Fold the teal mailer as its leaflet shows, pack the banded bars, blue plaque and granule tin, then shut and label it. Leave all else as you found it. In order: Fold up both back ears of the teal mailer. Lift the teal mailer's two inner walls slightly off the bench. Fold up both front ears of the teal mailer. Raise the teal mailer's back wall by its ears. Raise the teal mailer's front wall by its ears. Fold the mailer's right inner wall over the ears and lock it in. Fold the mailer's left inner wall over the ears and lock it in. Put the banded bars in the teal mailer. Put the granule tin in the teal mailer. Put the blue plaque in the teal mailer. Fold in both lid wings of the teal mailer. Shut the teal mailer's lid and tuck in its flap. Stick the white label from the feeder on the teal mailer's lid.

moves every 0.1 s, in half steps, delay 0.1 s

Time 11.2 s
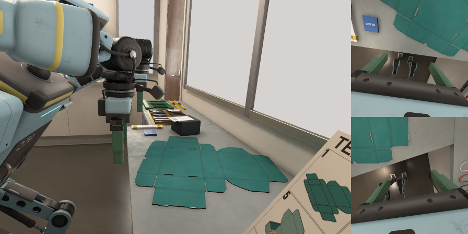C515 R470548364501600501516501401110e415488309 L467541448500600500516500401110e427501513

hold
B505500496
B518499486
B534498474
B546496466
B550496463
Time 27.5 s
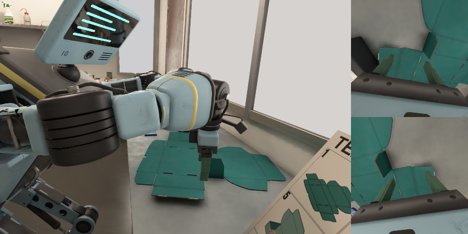C515 R521567384501599513494513401080e466519322 L527567468499599486494486401080e466521524

R421484492493500501500 L424484517507500499500
R398506508496500501500 L399504505504500499500e464492557
R390518517497500500500e473494463 L388520498503500500500e460498558
R390522519497500500500e477494472 L387524494504500502500e465502549
R397532522497498503500e486500483 L396534489e475508539
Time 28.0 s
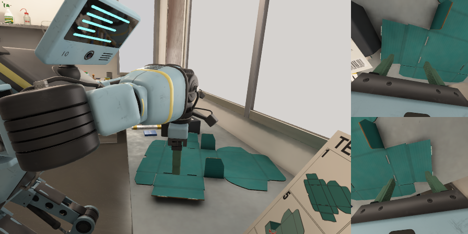C515 R498566384502600508494508400080e459517312 L503567470500600491494491401080e456520539

R412548525e498508494 L411548485501500502500
R448560524498500501500 L445560483501500502500
R481562521 L479562481
R497542513 L497542487
hold
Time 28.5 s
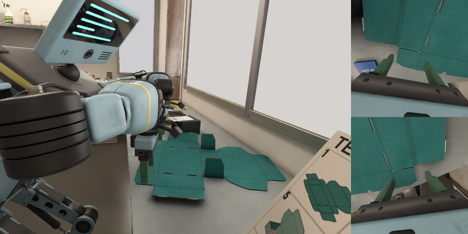C515 R483580390501600506495506400080e461521313 L487580466500600493494493400080e456525541

R498500501 L499500498
hold
R501502502 L500502500
R496512511 L495512504
R492520522500502500500 L492520506500502500500
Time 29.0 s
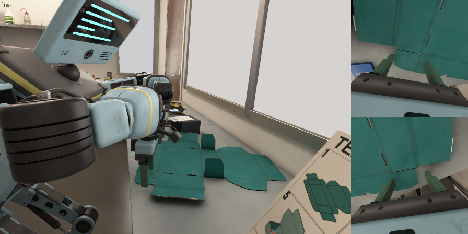C515 R483581391501600506495506400080e461522314 L487581466500600493494493400080e456525541

R494518521 L493518501
R498512514 L497512493
R500506513 L499506486
R501504517 L499502483
R503494516 L499494486
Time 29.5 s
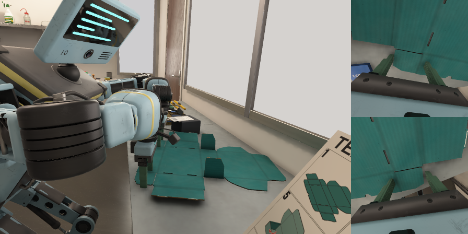C515 R481583395501600505494505400082e464522318 L486584465500600494494494400081e457526540

R502482512 L500482490
R501472514 L500472487
R503468516 L497468484
R504466520506498501506e502482512 L499466480497500500507
R503466526e502478512 L498466476496500501500e506480488
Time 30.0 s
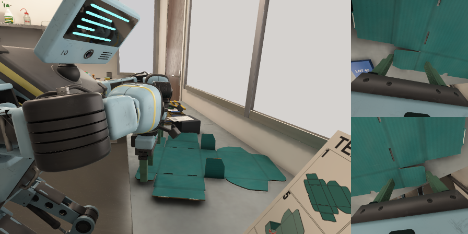C515 R481578396500600504493504400083e465519319 L486578464500600495494495400082e457523538

R504468530509500498500 L499468470490500500500e502480490
R503470536513500497490 L498470466487502500490
R505478537519498498500 L498478466484502500500
R505492537522498498470 L498490463481502502469
R504506540523500500500 L497506461477500503500
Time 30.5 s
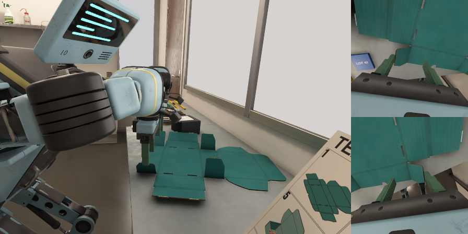C515 R482568402501600510494510401069e465515322 L485569458500599490494490401068e458519536

R506524546526500500468 L498522456475500504469
R508532542524498498500 L497540458475500504500
R505522537523500497500 L499552460477500503500
R503526539520500499500 L498560468481500502500
R505532537517500499500 L501542466482500499500
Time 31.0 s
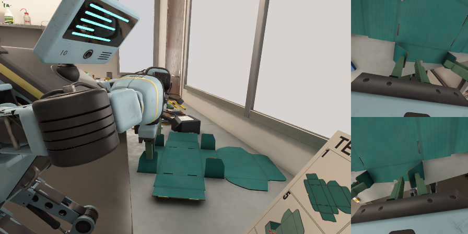C515 R483573413502596528494528404030e467522322 L485573447498596472494472404030e460526536

R501534527514500499500 L497534471486500498500
R499534518512500498500 L498534478490500500500
R500522510e500508497 L500522490493500501500
hold
hold
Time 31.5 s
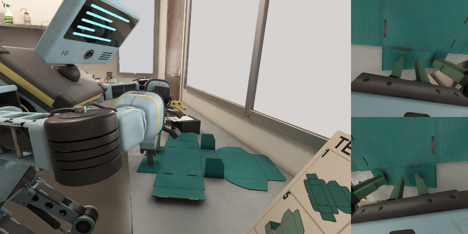C515 R483580418503593537494537407030e468526322 L484580442498593463494463407030e460532536

hold
hold
R501500502500500500514 L502498499501500502514
R503478503496500501500 L502476499504500502500e504478492
R504450499491500502500 L503448500507500499500e504460486
R509420498487496500500 L507420502513506497500e508444478
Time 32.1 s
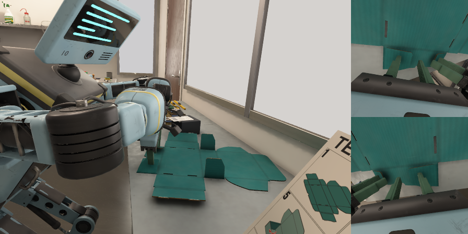C515 R483575418502594534494534406044e468523324 L485575442498594465494465406044e461527534

R515408493485488497536 L512408506516514495536
R532428476482470494500 L526428520517532492500
R550458460481450492500 L536458535517550489500
R559480452480442491500 L544480542518558488500
R561492451481440489508e503498507 L545490540516560487506e504494489
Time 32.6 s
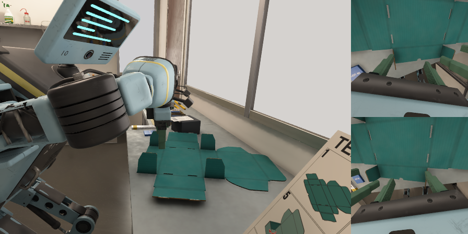C515 R493559411500598519527518405080e468516328 L492559448497598481460482410080e463519529

R562496455484438490500e505500509 L542494536511562491500e506498488
R565498463487438493500e507504515 L541496529509562495500e509500485
R568504473488436494500e513508526 L539498520506564498500
R573508482491436495500e516512533 L537496511504564502500
R577508487492436496500e517510540 L535496505502564506500
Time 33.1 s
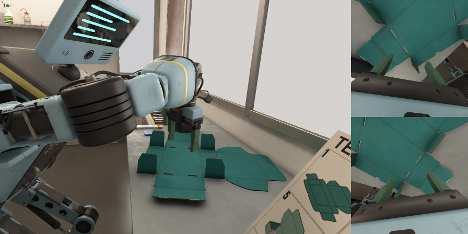C515 R511559402499600507576505435088e471517334 L503558455492599491416489447086e465519524

R575508488492436496500e516506546 L534498504502562506500
R575508491492438496500 L534498504501562507500
R571508492495442497500 L532498505502558509500e512488457
R561506492495450497500 L527498504502550506500e507478464
R546506494495462497500 L520498502501538504500e501480473
